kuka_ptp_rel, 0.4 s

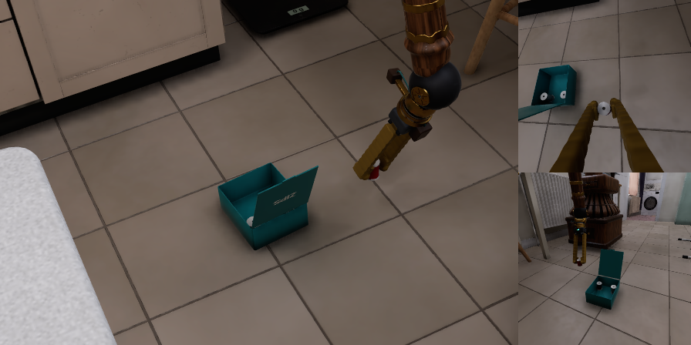R joints -22 84 108 0 -38 -166, 745 290 130, 41 16 -89, 16 -98 -11, 31. Camera -431 981 1416, 68 -25 -69, -42 -90 -9

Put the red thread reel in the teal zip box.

PTP_REL {A1 -2.74, A2 -0.25, A3 -8.80, A4 0.15, A5 9.31, A6 -0.03}
GRIP(0.0)
